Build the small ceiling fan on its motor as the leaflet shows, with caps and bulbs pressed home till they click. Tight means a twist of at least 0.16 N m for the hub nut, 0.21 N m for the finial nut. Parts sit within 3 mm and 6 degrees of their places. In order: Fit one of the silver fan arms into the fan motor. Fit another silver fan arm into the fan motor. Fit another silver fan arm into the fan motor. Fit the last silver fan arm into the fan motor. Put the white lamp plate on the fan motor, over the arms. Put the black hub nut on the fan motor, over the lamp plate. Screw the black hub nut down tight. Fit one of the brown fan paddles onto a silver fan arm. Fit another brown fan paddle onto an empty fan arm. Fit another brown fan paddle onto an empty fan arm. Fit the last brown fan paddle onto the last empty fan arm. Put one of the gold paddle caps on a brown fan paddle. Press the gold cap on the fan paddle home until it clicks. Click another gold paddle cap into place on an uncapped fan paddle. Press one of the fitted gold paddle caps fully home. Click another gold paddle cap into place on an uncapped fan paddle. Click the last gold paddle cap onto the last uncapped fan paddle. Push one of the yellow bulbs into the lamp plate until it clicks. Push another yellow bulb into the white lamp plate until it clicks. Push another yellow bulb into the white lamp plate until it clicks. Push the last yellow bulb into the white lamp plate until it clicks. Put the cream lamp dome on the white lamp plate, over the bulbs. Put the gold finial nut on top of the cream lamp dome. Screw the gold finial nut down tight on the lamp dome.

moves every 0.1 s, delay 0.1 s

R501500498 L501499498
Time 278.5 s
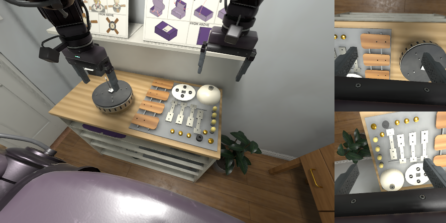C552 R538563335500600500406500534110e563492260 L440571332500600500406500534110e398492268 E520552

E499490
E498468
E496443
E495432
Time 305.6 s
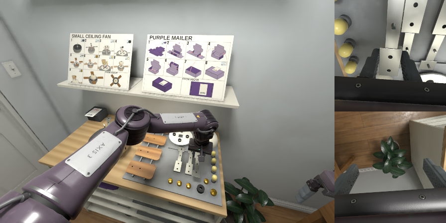C534 R611611285500600500405500532110e619526212 L536648357506598517404500529035e469558315 E519534

L448470505501510500500
L441476505501511500500
L439480505500511500500
L439484505500510500500
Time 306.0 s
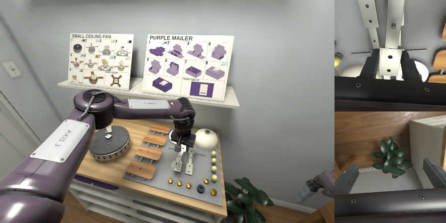C534 R611611285500600500405500532110e620526212 L513636360508598518410500544035e446547319 E519534

L440485505500510500500e447490490
L439486504500510500500e450491486
L438487504500510500500e451494482
L437488504500509500500e456496480
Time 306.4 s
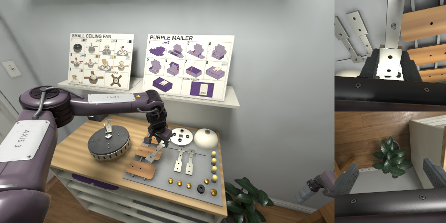C534 R611611285500600500405500532110e620526212 L487629362512598517418500557035e420542315 E519534

L437489504499508500500
L438490504499509501500
L438490504500509501500
L438492504500509501500
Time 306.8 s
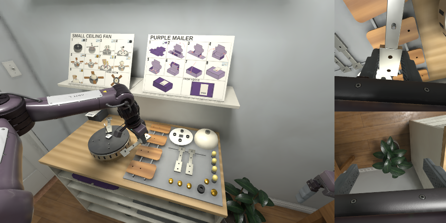C534 R611610285500600500405500532110e620526212 L460625364514598514427500568035e400542304 E519534

L438494505500510501500
L438498505500511501500e484502484
L438502506500512501500
L439508507500514501500
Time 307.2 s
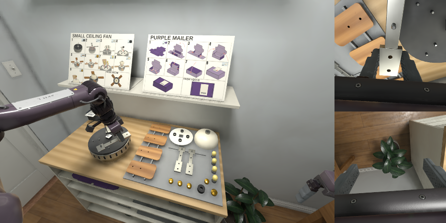C534 R611610285500600500405500532110e620526213 L432624366515598512439500579035e389544294 E519534

L441513507499515501500
L448517507500515501500
L456520507500515501500
L470516505500511501500
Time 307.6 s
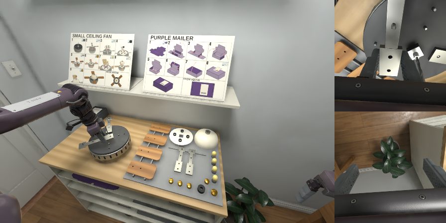C534 R612610285500600500405500532110e620526213 L407631370517598507458501591035e387547292 E519534

L484510503501507501500
L494504500
hold
hold
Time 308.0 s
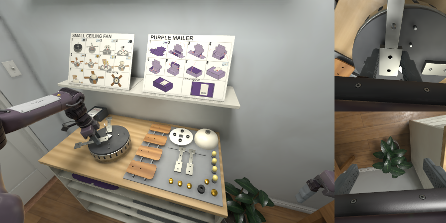C534 R611610285500600500405500532110e620526212 L400635371517598506466500594035e389548294 E519534

L501498499
L500499500
L494499501
L488499503
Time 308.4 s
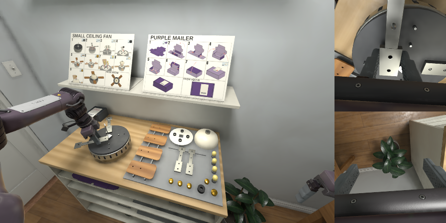C534 R611610285500600500405500532110e620526213 L400635372517598506466500594035e389548295 E519534

L481499506
L476499508
L478500507
L484501505
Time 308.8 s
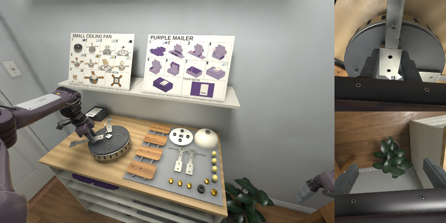C534 R611610285500600500405500532110e620526213 L391635375517598506466500594035e392548298 E519534

L491504502
L496506500
L499503499
hold
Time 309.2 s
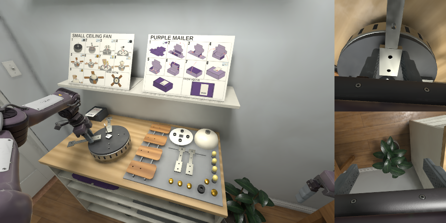C534 R611610285500600500405500532110e620526212 L387638376517598506466500594035e396550301 E519534

L501498498500501500500
hold
hold
hold
hold
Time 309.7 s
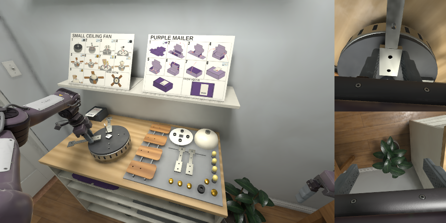C534 R611610285500600500405500532110e620526212 L387638376517598506467500594035e396550302 E519534

L502498498
L503498498
L503498498
hold
hold
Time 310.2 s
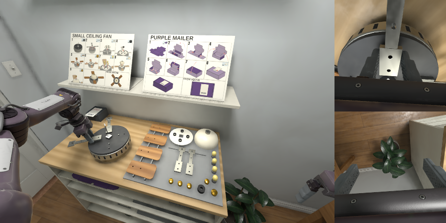C534 R611610285500600500405500532110e620526212 L388638376517598506467500594035e396550302 E519534

L500499497
L499501497
L499503498
L500504498500499500500
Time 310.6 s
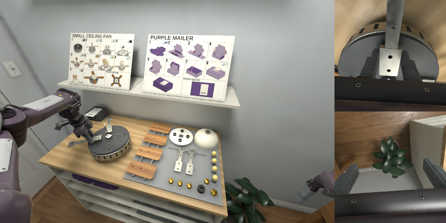C534 R611610285500600500405500532110e620526212 L388638376517598506467500594035e395550301 E519534

L501505498
L501506498
hold
hold
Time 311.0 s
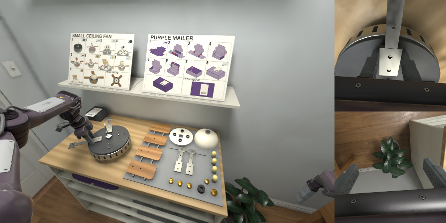C534 R611610285500600500405500532110e620526212 L387641376517598506466500594036e396551302 E519534

hold
L501500498500500500518
hold
hold
hold
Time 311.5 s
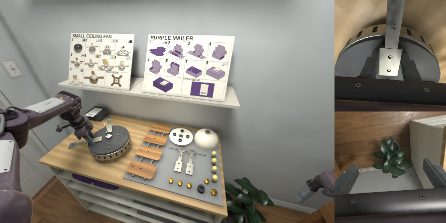C534 R611610285500600500405500532110e620526213 L387641376517598506466500594041e395552302 E519534

hold
hold
L500499498
L500494498
L500488498
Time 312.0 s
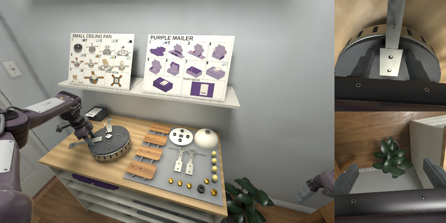C534 R611610285500600500405500532110e620526213 L387641376517598506466500594053e395552301 E519534

L501484498
L502482497500501500500
L505482496500503500500
L508482494500505501500
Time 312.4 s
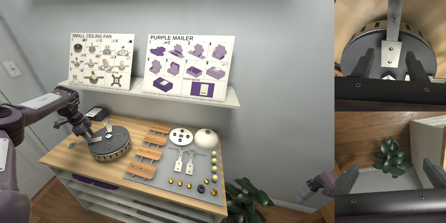C534 R611610285500600500405500532110e620526212 L388634376517598506467500594053e395549301 E519534

L515483488500509502500
L525483482499514503500
L537486475499522504500
L548490472500529505500e493492491
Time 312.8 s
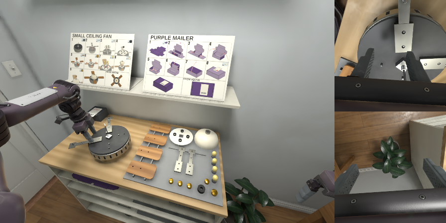C534 R611610285500600500405500532110e620526212 L396627370514599502484500599053e391546296 E519534

L554496474500532505500e499492497
L558501478500533504500e507493506
L561505483500533502500e514493513
L561507487500533502500e520491518
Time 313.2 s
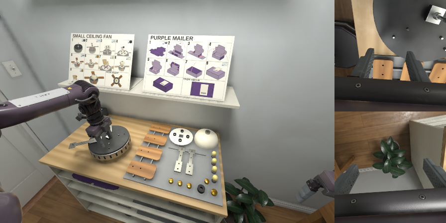C534 R611610285500600500405500532110e620526213 L421626361507600498533500594053e389543294 E519534

L560508489501533501500
L561509491501532501500
L561511492501530501500
L561512493501529500500
